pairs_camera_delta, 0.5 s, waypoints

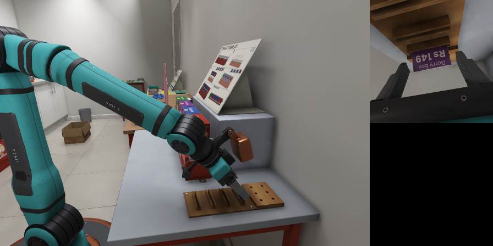R 155 180 598, 67 68 31, -14 -29 95, 78. Camera 399, -2 -96 -29

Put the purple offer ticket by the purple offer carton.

position x=+1 y=-15 z=-4 rotation rx=+0.1 ry=-0.2 rz=-0.4 grip=-25
